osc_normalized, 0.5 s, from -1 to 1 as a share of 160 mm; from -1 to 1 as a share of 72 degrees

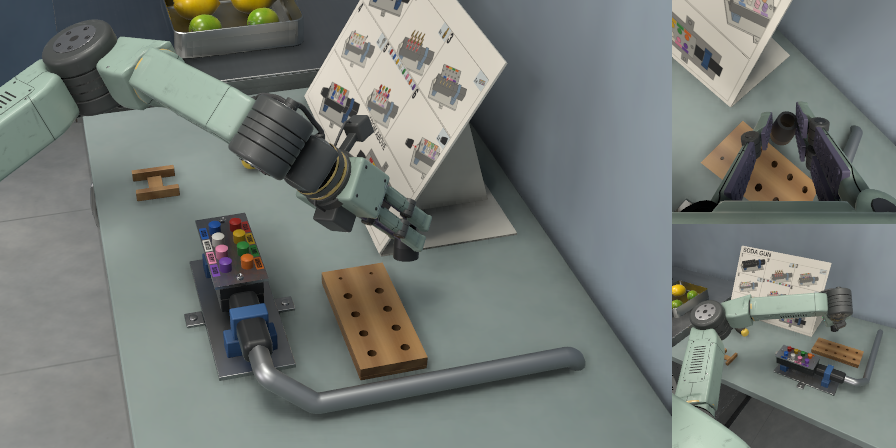R 856 -82 104, 66 18 -73, 58 -73 35, 28. Camera 521 -1103 905, 19 78 -60, 97 -24 0

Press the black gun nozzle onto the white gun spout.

[-0.490, 0.435, 0.032, -0.361, 0.091, 0.094, 1.00]
